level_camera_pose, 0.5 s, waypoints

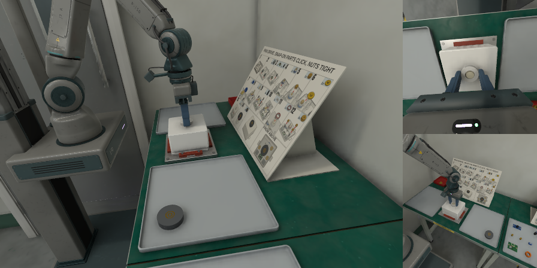R -73 276 633, 1 100 0, -12 0 99, 41. Base. Camera 376, -4 47 88, 100 9 0
R482569408501600500488500599041 B500500500

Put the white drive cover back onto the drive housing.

R482573408501600500488500599031
